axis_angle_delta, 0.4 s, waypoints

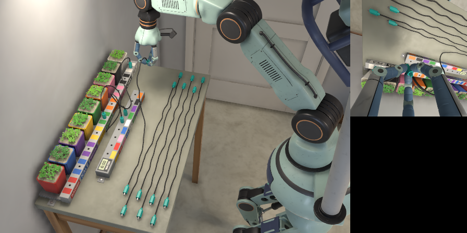R 565 -213 1027, 2 12 -99, 22 97 12, 8, tips 0 -12 144, 11 6 144, -11 5 144. Base. Camera 214 810 1909, 16 -65 -74, -97 -23 0

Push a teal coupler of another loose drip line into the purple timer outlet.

position: 4.2 9.4 -2.4; rotation: 0.90 -0.22 -0.38 19.1; gripper: 1.3; thumb: 0.0 1.9 -1.2; index: -2.8 -1.4 -2.2; middle: 2.8 -1.3 -2.2
base: 0.0 0.0 0.0
